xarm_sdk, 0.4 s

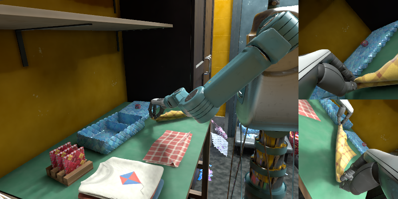R 338 -228 832, 16 6 -98, 93 33 17, 0, tips 14 35 125, 21 47 124, 4 46 124. L 553 6 852, 40 -11 -91, -88 24 -42, 0, tips 14 -34 124, 21 -47 124, 5 -46 125. Base. Camera 169 944 1258, 38 -88 -30, -92 -38 -5
right.set_servo_cartesian([338.1, -227.9, 832.3, 170.0, -0.1, 109.9])
right.set_gripper_position(0)
right.move_thumb(14.1, 35.0, 124.7)
right.move_index(21.4, 46.6, 124.4)
right.move_middle(3.7, 45.7, 124.4)
left.set_servo_cartesian([553.3, 5.8, 852.2, -155.3, 0.0, -105.4])
left.set_gripper_position(0)
left.move_thumb(14.2, -34.0, 124.3)
left.move_index(20.7, -46.8, 124.4)
left.move_middle(4.6, -46.3, 125.4)
base.move(0.0, 0.0, 0.0)

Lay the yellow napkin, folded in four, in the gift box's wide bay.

right.set_servo_cartesian([338.0, -228.2, 832.4, 170.1, -0.1, 109.9])
right.set_gripper_position(149)
right.move_thumb(15.1, 28.1, 124.7)
right.move_index(21.3, 64.2, 125.6)
right.move_middle(3.7, 66.3, 126.5)
left.set_servo_cartesian([554.3, 6.4, 852.2, -155.3, 0.1, -105.4])
left.move_thumb(15.9, -44.0, 121.3)
left.move_index(20.4, -41.3, 122.9)
left.move_middle(4.7, -43.5, 123.9)
base.move(0.2, 0.1, 0.0)
